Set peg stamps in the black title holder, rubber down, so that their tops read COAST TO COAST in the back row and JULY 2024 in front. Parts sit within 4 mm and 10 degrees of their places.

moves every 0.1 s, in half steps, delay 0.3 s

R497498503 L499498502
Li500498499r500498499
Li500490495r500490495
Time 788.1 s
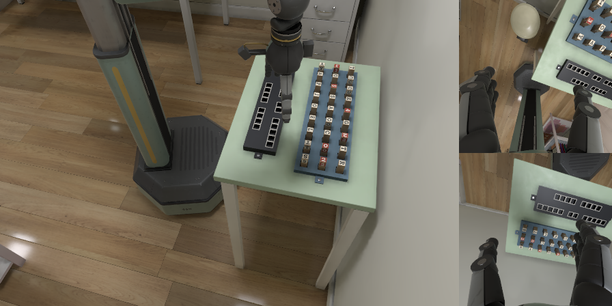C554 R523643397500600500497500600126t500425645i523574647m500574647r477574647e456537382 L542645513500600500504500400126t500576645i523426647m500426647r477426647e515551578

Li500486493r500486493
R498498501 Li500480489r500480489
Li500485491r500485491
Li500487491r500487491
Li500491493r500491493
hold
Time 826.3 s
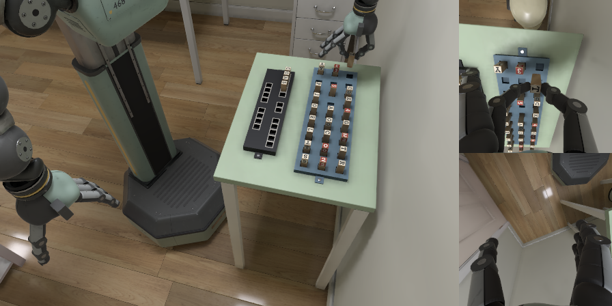C554 R419643318500600500561500579126t500425645i523574647m500574647r477574647e358537349 L586676469501600499596499472012t500516644i523409638m500486646r477409638e547576525

L408498474r500507504
L406500473i500503501
L406502471e505498478
L407502471i500503502r500502501e505494474
L410504472i500504502
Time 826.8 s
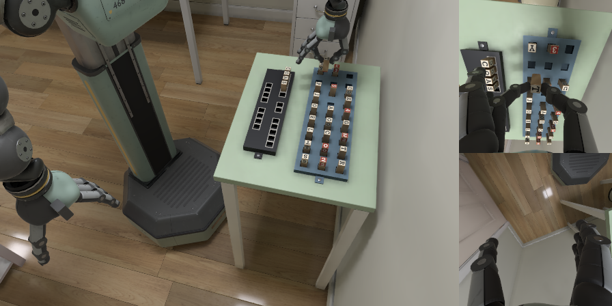C554 R419643318500600500561500579126t500425645i523574647m500574647r477574647e358537349 L563675462501600500596499472012t500516644i523415642m500486646r477419644e546576529

L415506475
L429506482i500501500
L445508486i500501500
L463510491i500502500
L478508495
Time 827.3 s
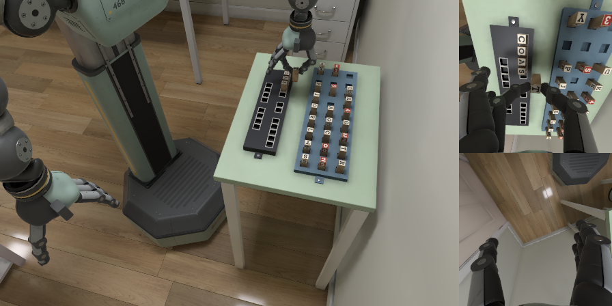C554 R419643318500600500561500579126t500425645i523574647m500574647r477574647e358537349 L539676454501600500596499472012t500516644i523420645m500486646r477421645e547576522

L491504498
hold
L499500502
hold
hold
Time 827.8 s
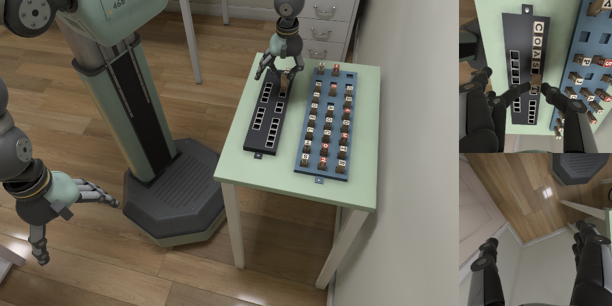C554 R419643318500600500561500579126t500425645i523574647m500574647r477574647e358537349 L532678452501600500596499472012t500516644i523423645m500486646r477421645e548577517

hold
hold
L501500504
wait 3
L499506502501500502500
L499516502
L499528502501500502500
L499534502501498502500
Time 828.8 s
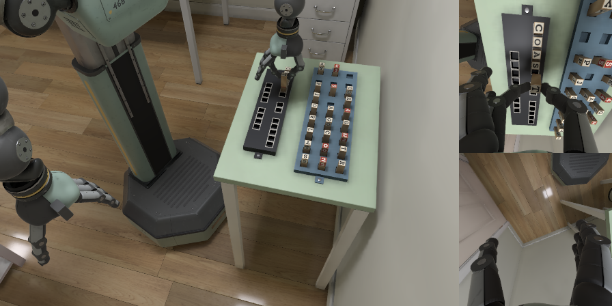C554 R419643318500600500561500579126t500425645i523574647m500574647r477574647e358537349 L532679452500600500596500472012t500516644i523423645m500486646r477421645e548577517

L499532502
L499524502
L499518502
L498516501e502500491
L499516502e500502492
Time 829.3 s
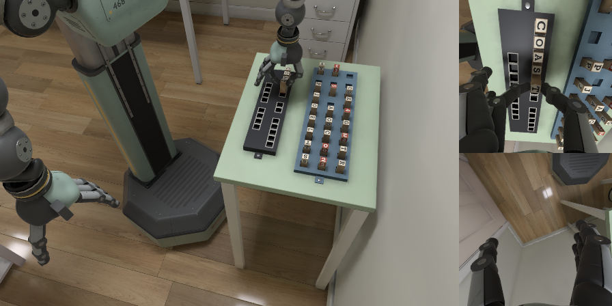C554 R419643318500600500561500579126t500425645i523574647m500574647r477574647e358537349 L532686452498600501596502473012t500516644i523423645m500486646r477421645e549581516

Re504502499 L501514502
L499510502
L500506500
hold
hold
